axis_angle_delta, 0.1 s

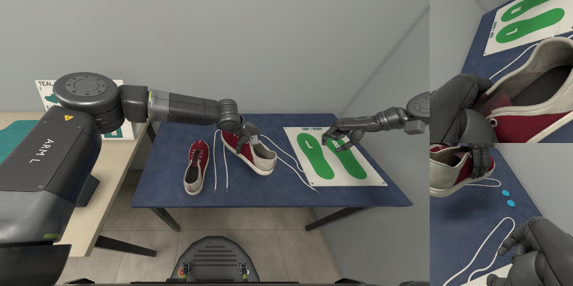R 436 -431 200, -13 12 -98, 71 71 0, 17, tips 15 24 124, 15 70 126, 6 43 74, -10 40 66, -21 39 60. L 474 -132 150, 0 0 -100, -55 83 0, 72, tips 17 -3 125, 21 -88 125, 4 -91 125, -12 -94 122, -27 -93 108. Base. Head 0 46. Camera 100 -3 603, 66 0 -75, 0 -100 0

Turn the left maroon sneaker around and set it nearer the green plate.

right position: 0.0 0.0 0.0; gripper: 1.7; thumb: 0.0 0.0 0.1; index: 0.1 -0.1 0.0; middle: 0.0 0.0 0.0; ring: 0.0 0.0 -0.1; little: 0.0 0.0 0.0
left position: -0.3 -2.5 0.1; rotation: 0.01 0.00 -1.00 10.5; gripper: 5.7; thumb: -0.1 -3.4 -0.4; index: 0.0 1.7 -0.1; middle: 0.0 0.8 -0.1; ring: 0.0 0.4 0.1; little: 0.0 0.1 0.0
base: 0.0 0.0 0.0
